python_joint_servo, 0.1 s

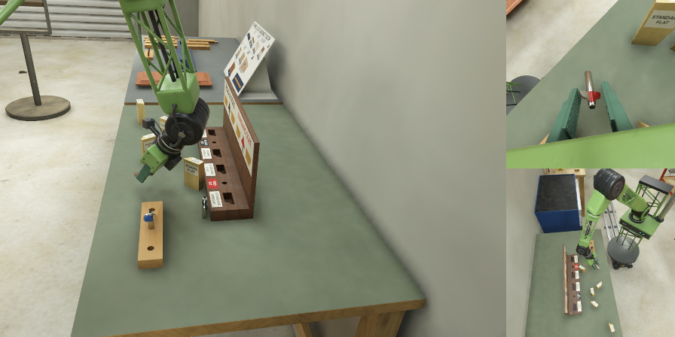R joints 11 45 116 53 45 21, 745 0 48, -6 58 -81, 98 17 5, 36. Torso joints 688. Camera 136 -707 601, 74 45 -49, 55 -83 7
arm.servo_j([0.199, 0.785, 2.027, 0.921, 0.780, 0.366])
arm.gripper.move(0.036)
torso.move(0.688)

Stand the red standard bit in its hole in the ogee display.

arm.servo_j([0.176, 0.740, 2.024, 0.809, 0.713, 0.372])
arm.gripper.move(0.027)
